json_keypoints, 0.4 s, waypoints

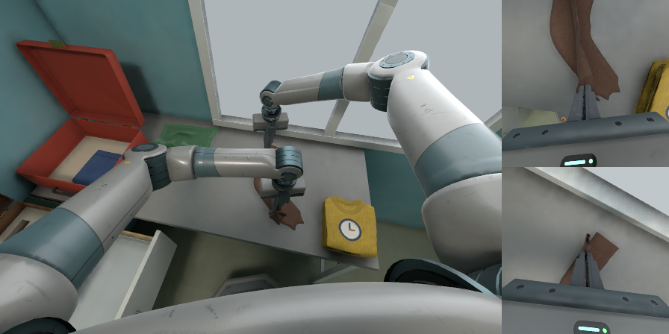R 689 -163 260, 0 0 -100, -7 -100 0, 4. L 409 -142 263, 0 1 -100, -7 -100 -1, 3. Base. Head -8 55. Camera 128 -12 937, 56 -8 -82, -14 -99 0
{"right": {"points": [689.3, -163.4, 380.1, 690.2, -150.9, 260.2, 688.6, -175.3, 260.1]}, "left": {"points": [409.0, -142.6, 383.3, 407.9, -153.4, 263.2, 409.4, -130.6, 263.3]}, "base": [0.0, 0.0, 0.000], "head": [-0.140, 0.961]}

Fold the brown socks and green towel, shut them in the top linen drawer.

{"right": {"points": [686.8, -201.4, 339.0, 688.5, -178.8, 219.1, 685.5, -223.1, 219.0]}, "left": {"points": [407.0, -181.5, 339.5, 405.2, -203.5, 219.5, 408.0, -159.7, 219.5]}, "base": [0.0, -0.1, 0.000], "head": [-0.143, 0.959]}
